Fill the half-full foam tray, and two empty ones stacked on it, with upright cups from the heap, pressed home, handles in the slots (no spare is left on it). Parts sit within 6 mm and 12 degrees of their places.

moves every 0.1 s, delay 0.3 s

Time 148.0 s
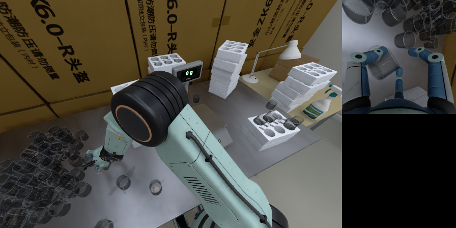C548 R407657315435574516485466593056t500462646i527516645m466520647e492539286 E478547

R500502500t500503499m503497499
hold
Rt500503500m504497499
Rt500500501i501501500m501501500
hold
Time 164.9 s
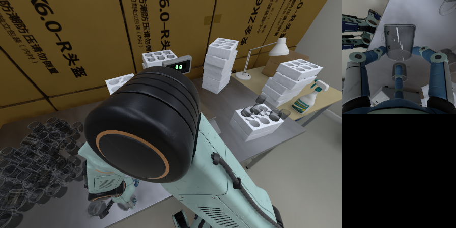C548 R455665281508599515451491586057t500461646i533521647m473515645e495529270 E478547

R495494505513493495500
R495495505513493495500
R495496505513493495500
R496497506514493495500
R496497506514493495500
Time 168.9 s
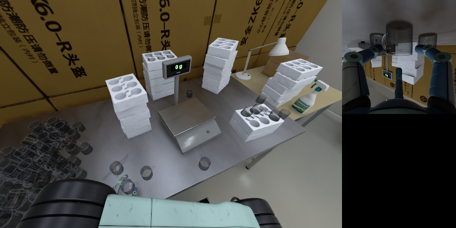C548 R448663287516545588419455538077t500451647i542525647m463521646e468555246 E478547

Rm499501500
R500499500
hold
R500498500
R501495501498500500500
R501489502496500501500
R500481502490498499500
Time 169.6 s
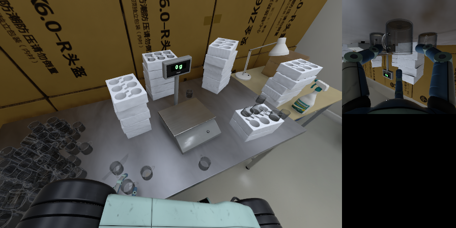C548 R448663287516545588419455538080t500452647i542524647m459524646e468555246 E478547

R500474500480493495500
R500471499474487491500
R501473499471482488500
R500479499472478486500
R499483500475473486500
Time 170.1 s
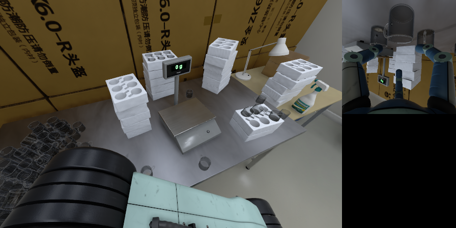C548 R448654287512563577414468540080t500452647i542524647m459524646e477542251 E478547

R499486500478470487500
R500488501480468487500
R500490502482467488500
R500492502483466489500
R500495502484465490500
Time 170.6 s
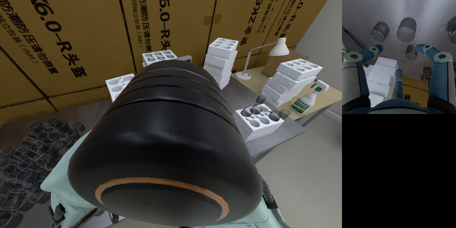C548 R448645286503590544400503500080t500452647i542524647m459524646e500523261 E478547

R500497502486464492500
R500499501488463494500
R500502501489462495500
R500504501490462496500
R500504501490462497500
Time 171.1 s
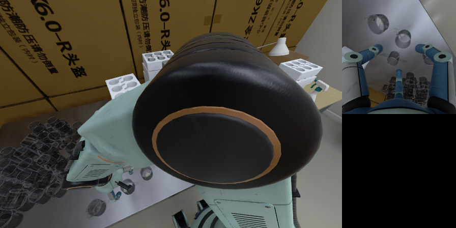C548 R448642286500599517424511436080t500452647i542524647m459524646e509520266 E478547

R500503501492470499500
R500502501496485500500
R500500500499496500500
hold
R500500500
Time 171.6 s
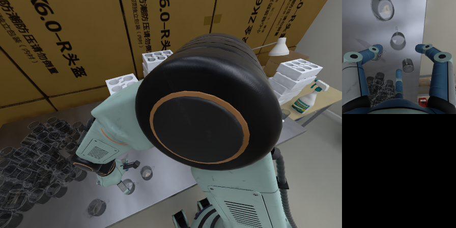C548 R447643286500600500475500403080t500452647i542524647m459524646e508521270 E478547

R500505501500499500500t500505500i496497500m504497500
R501513502500497500500
R501522503500495500500t500505500i496498500
R500528503500493500500t500501500m502499500
R500531502500493500500t500505499i493497499m506497499
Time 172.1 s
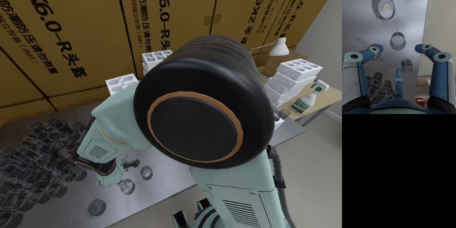C548 R447645286500600500478500403076t500454647i540523647m460523646e508521271 E478547

R501530501t500502500i497499500m502499500
R501526500t500506499i493496499m507496499
R500522500t500499501i501500501m499501501
R500517500t500499500
R500513500
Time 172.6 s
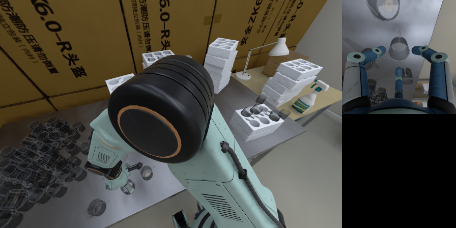C548 R448660288500600500487500401064t500460646i534520646m465520646e499528275 E478547

R501507500t500499500i502501500
R500503500
hold
R500500500
hold
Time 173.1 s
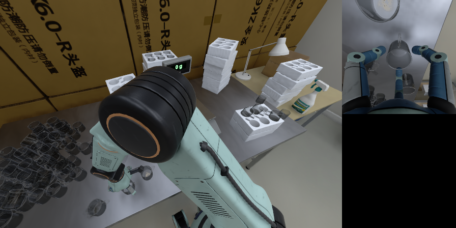C548 R448667288500600500487500401066t500459646i535520647m465521647e494532277 E478547

Rt500511500i490494500m509495500
Rt500504499i495497499m505497499
Rt500503500i497498500m504498500
Rt500502499i497499499m503498499
Rt500509498i489494497m510494497
Rt500515496i482490494m518490494
Rt500517495i479488492m521488492
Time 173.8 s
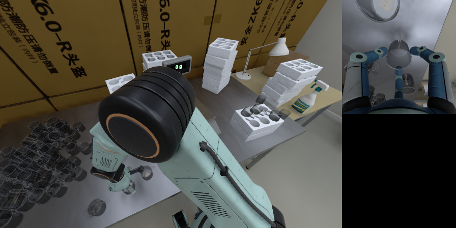C548 R448667288500600500487500401057t500463646i532518647m469518647e494532277 E478547

hold
R500493500
R500482500t500515495
R500470500
R500459500
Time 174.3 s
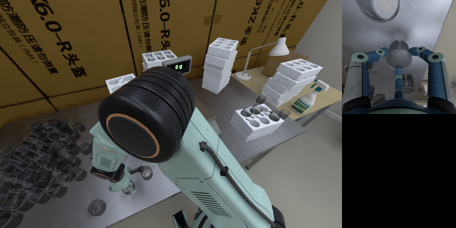C548 R448667288500600500487500401052t500466646i529517646m470517646e494532277 E478547

R508455504500505500500
R522454510500514500500
R538463516500524499500
R550475522500532499500
R557484526500536499500
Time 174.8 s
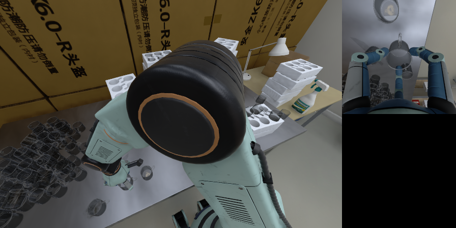C548 R451647289499600500481500402052t500466646i529517646m470517646e506523273 E478547

R559488527500538499500
R559489529500538499500
R558489530500538499500
R558489531500538499500
R557489532500538499500
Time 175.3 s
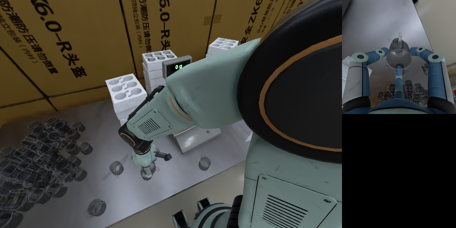C548 R479636301499600500427499432052t500466646i529517646m470517646e529513269 E478547

R557489532500538499500
R558489530501537498500
R560489527501537498500
R561489524500537498500
R562489523500537498500
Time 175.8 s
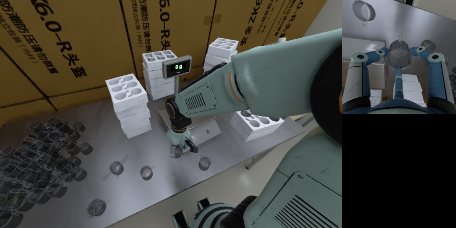C548 R510630318498600499400498497052t500466646i529517646m470517646e542510263 E478547

R564489522500538498500i481488492m520490492
R564489521500539498500
R562490521500538498500
R562490523500538498500
R563490525500539498500
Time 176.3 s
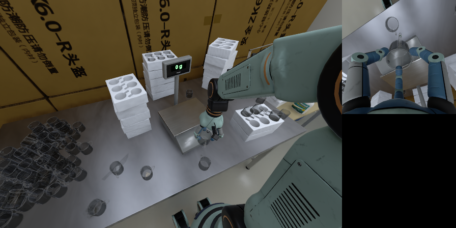C548 R544623330499600499421499562052t500466646i530517646m470517646e544509261 E478547

R562490526500538498500
R562490526501538499500
R562490527501538499500
R561491527500538498500
R562492527500539498500
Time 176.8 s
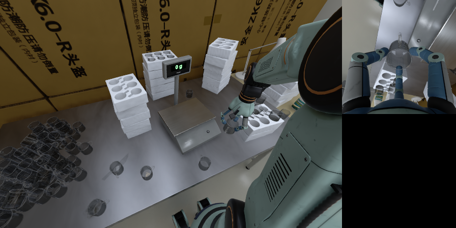C548 R577617343499600499482500598052t500466646i530517646m471517646e548512272 E478547

R561493526500538499500
R561494526500538499500
R562496527500538499500
R558499525500536499500
R555501523500534499500
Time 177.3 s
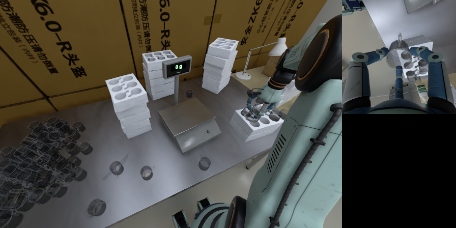C548 R610612357499600500551501586052t500466646i530517646m471517646e563519288 E478547

R547503520501529498500
R538507516501523498500
R526513511500516499500
R512519506500508500500
R502517502
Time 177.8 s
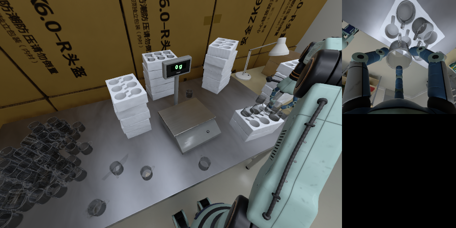C548 R638612370500600500592501540052t500466646i530517646m471517646e583535303 E478547

R499508500501500499500i480490492m519489493
hold
hold
hold
R500509501500498500500
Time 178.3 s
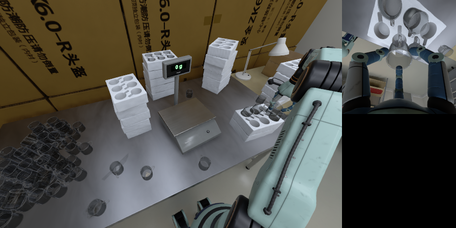C548 R643618372500600500596500529052t500466646i530517646m471517646e589542307 E478547

R500520501500497500500
R500528500500496500500
R500530500500497500500
R500526500500498500500
R500522500
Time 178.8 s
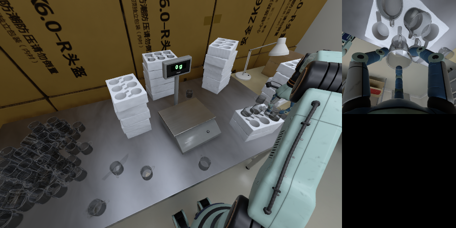C548 R643624372500600500595500532052t500466646i529517646m470517646e589543307 E478547

R500517500
R500511500
R500505499
hold
hold
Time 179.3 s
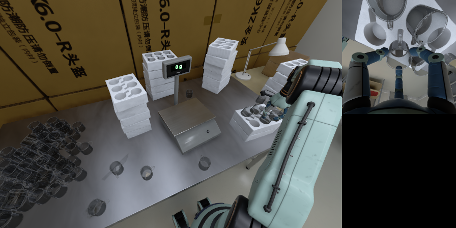C548 R643637372500600500594500535052t500466646i529517646m470517646e590547310 E478547

Rt500512497i485491495m515492495
Rt500504499i495497499m505497499
Rt500499500i501501500m499500500
Rt500497500i502502500m497502500
Rt500497500i503502500m497502500
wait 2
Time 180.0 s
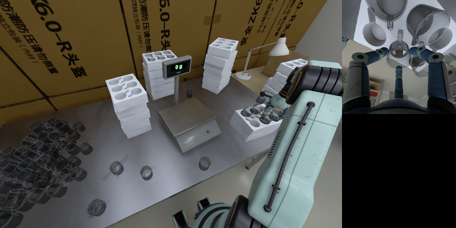C548 R643637372500600500594500535054t500465646i530518647m469518647e590547310 E478547

Rt500499500
Rt500498500i501500500
hold
R500499500m499500500
hold
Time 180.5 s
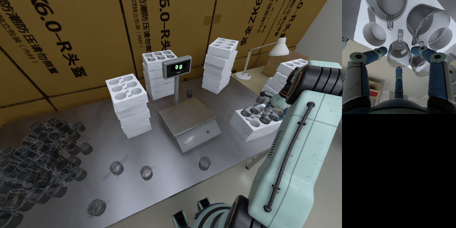C548 R643637372500600500594500535060t500462646i533519647m467519646e590547310 E478547

R500496500
R500487500
R499477500500499500500
R491470495500494500500
R480471488500488500500
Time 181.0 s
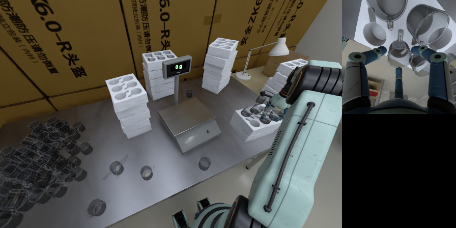C548 R643637372500600500594500535062t500461646i534519647m466519646e590547310 E478547

R464479479500478500500
R450489472500468500500
R443495470499465500500
R441497470499464501500
R440497471499463501500
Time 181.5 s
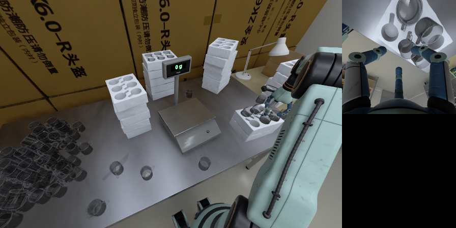C548 R634623367500600500585499552062t500461646i534519647m466519646e582535303 E478547

R440497473499462501500
R439498473499462501500
R439498475499463501500
R438498477499462501500
R437498478499461501500
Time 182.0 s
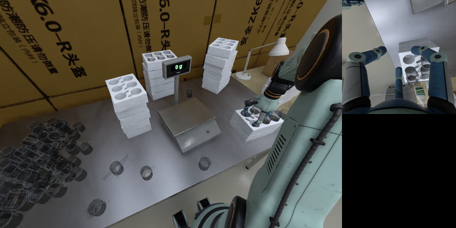C548 R603621351501600501532499595062t500461646i534519647m466519646e561518287 E478547

R438498479499462501500
R437497481499462501500
R436498482499461502500
R436498484499461502500
R435498485499461501500
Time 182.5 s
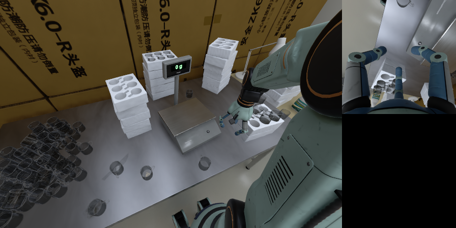C548 R569620338501600500463500593062t500461646i534519647m466519646e547511269 E478547

R435498487499462501500
R434498489499461502500
R433498490499461502500
R434498492499462502500
R434498494500462502500
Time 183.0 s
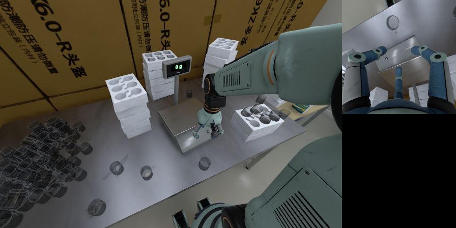C548 R535619329502600500410501544062t500461646i534519647m466519646e544509258 E478547

R432499495500461502500
R432499496499461501500
R432499498499461501500
R432499499499462501500
R433498501499463501500
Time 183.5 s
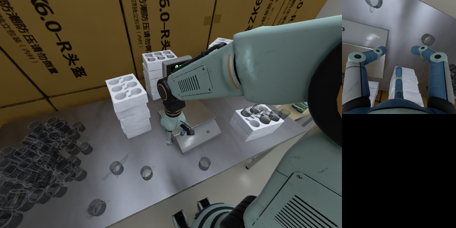C548 R499618325501600501404501473062t500461646i534519647m466519646e540510264 E478547

R432498502499462502500
R432499503500462502500
R431500505500462502500
R433500506500463501500
R433500507500463501500
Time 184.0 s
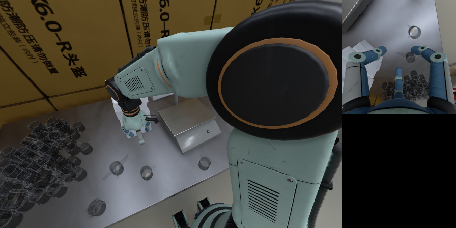C548 R463617324501600500445501416062t500461646i534519647m466519646e523517276 E478547

R439500508500467501500
R445502508500470501500
R454507507500474501500
R462513507500479501500
R472516506500485501500
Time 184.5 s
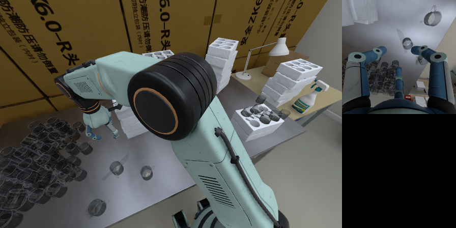C548 R428616328501600500511500401062t500461646i534519647m466519646e499532285 E478547

R481515504500490501500
R490509502500495501500
hold
hold
hold
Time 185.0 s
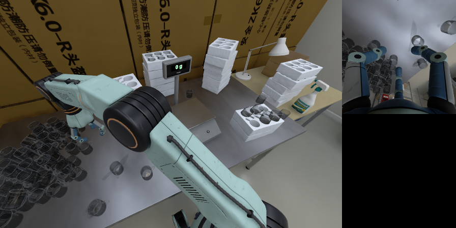C548 R410622331501600500545500411062t500461646i534519647m466519646e484549289 E478547

B501502500
B505507500
B510514500
B514521500
B517526500
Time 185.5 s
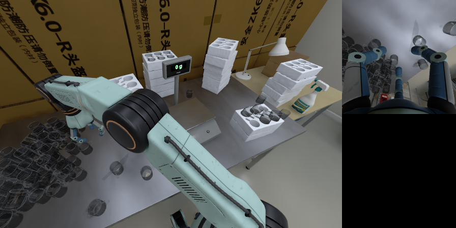C548 R409622331500600500547500412062t500461646i534519647m466519646e483550289 E478547

B520530500
B521532500
B521532500
B520531500
B519528500
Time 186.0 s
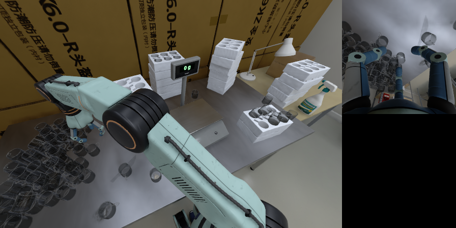C548 R409622331500600500546500411062t500461646i534519647m466519646e484550289 E478547

B515523500
B512517500
B507510500
hold
hold
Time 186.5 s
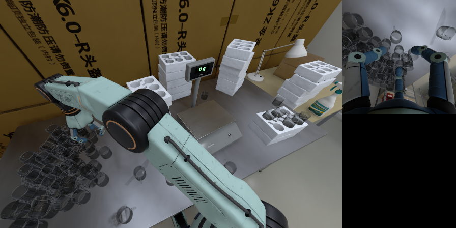C548 R409623331500600500546500411062t500461646i534519647m466519646e484550289 E478547

R502508499 B500500500
R501519500
R500527501
R502528500
R502523499
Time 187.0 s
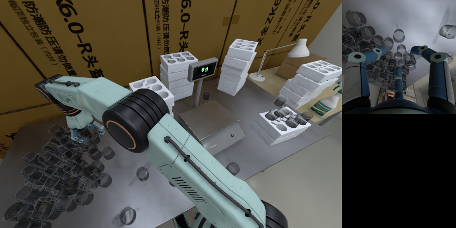C548 R409624331500600500546500411062t500461646i534519647m466519646e483550289 E478547

R501519499
R500511500
R500503500
hold
hold
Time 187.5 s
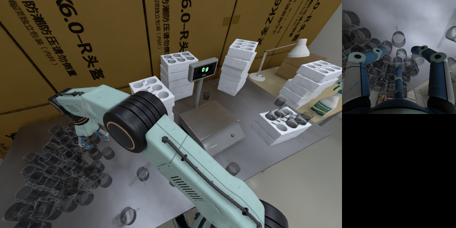C548 R409637331500600500546500411062t500461646i534519647m466519646e483553290 E478547

R500510500500494500500
R500521500500489500500
R500529501500490500500
R500533501500492500500
R500535500
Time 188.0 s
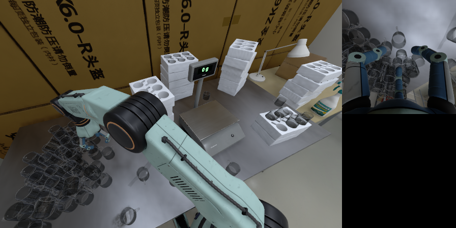C548 R409640331500600500550500413062t500461646i534519647m466519646e482553291 E478547

R500532500
R500528500
R500523500
R500517500
R501512500
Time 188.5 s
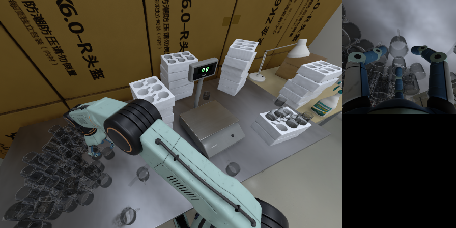C548 R409657331500600500560500420062t500461646i534519647m466519646e479561293 E478547

hold
R500501500
hold
hold
Rt500504500i496498500m504498500
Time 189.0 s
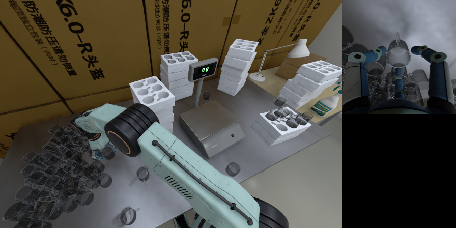C548 R410666331500600500559500420062t500461646i534519647m466519646e477565294 E478547

hold
Rt500504500i496498500m504498500
Rt500501500i496498500m501500500
Ri499500500
Rt500504499i495497498m506497498
Rt500508498i491494497m511494497
Rt500511498i487493496m514492496
R500493500t500510497
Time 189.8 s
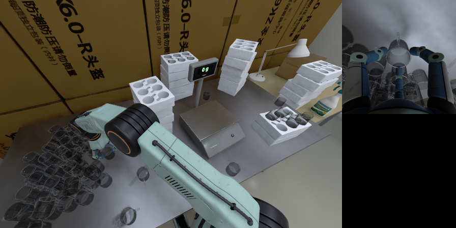C548 R409665331500600500559500420056t500463646i530517647m468518647e477565294 E478547

R500482500m512492496
R500469500
R500459500
R500450500
R500441500
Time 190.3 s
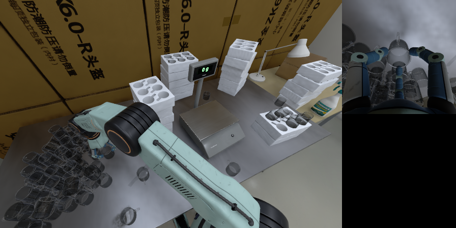C548 R410662331500600500559500420053t500465646i529517646m470518646e478563293 E478547

R510442497500505500500
R526449493500515500500
R544463490500524500500
R557476487499531500500
R564486487499535499500
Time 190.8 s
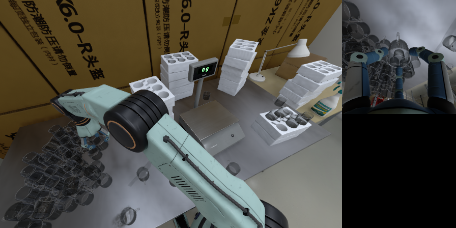C548 R411634330500600500557501418053t500465646i529517646m470517646e485550289 E478547

R566490488499537499500
R566491488500538499500
R565491489500537499500
R567492491499537499500
R567494493499538499500
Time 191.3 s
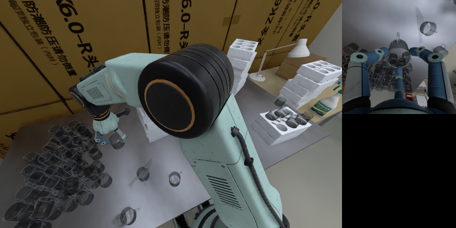C548 R441622324499600500504500400053t500465646i529517646m470517646e509525281 E478547

R566496494499538498500
R566497496499537498500
R567497499500538499500
R568497503500540499500
R565497507500539498500
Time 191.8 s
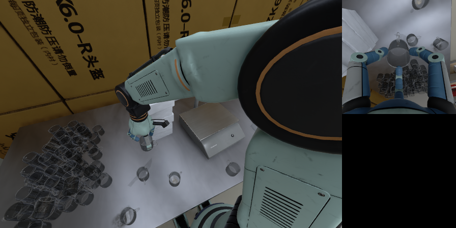C548 R476618319499600500438500421053t500465646i529517646m470517646e533512269 E478547

R565498511500539498500
R565498513500538499500i489493496m511492496
R565497514500537499500
R567497514499538498500
R566498511499538498500
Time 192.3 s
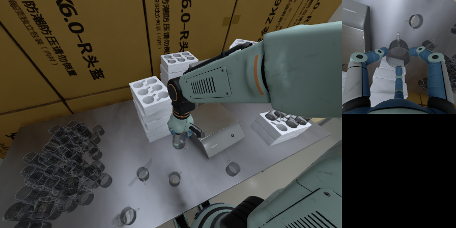C548 R513616322499600500401499483053t500465646i529517646m470517646e546508255 E478547

R567498508500537498500
R567498504500537498500
R567498502500538498500
R568498502500539498500
R568498504500539498500
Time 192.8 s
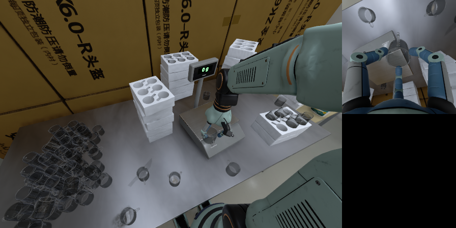C548 R548615328499600500413499550053t500465646i529516646m470517646e544508253 E478547

R568498507500539499500
R566498511500539499500
R566499515499539498500
R565499519499538498500
R565499521500538498500
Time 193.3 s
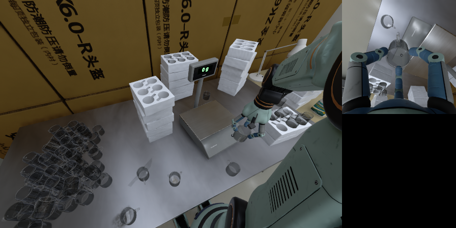C548 R584613330499600500468500595053t500465646i529516646m470517646e547510264 E478547

R564499522500538499500
R564499524500537499500
R563499525500536498500
R562499526501537498500
R559500526501536499500
